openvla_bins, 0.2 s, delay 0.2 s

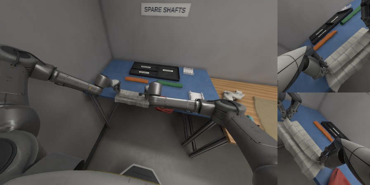R 69 36 762, 1 67 75, -10 -74 66, 0, tips 20 58 129, 27 61 136, 5 57 135, -11 53 132. L -177 -11 804, 1 67 75, -37 69 -62, 0, tips 17 -43 134, 26 -53 136, 5 -52 136, -11 -51 132. Base. Head 12 46. Camera 634, 0 -69 -72

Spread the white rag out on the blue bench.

127 136 132 128 128 128 0 128 128 128 128 128 128 128 128 128 128 128 128 127 136 132 128 128 128 0 128 128 128 128 128 128 128 128 128 128 128 128 128 128 128 128 128
